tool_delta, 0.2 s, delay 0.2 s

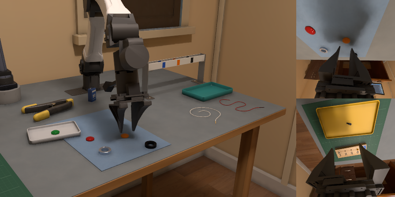R -447 273 535, 1 100 2, 73 -2 69, 75. L -44 359 764, 13 94 -32, 93 0 37, 31. Camera 391, 1 34 94, 100 -3 0

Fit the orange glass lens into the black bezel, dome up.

R500500500 L502500503500500500499
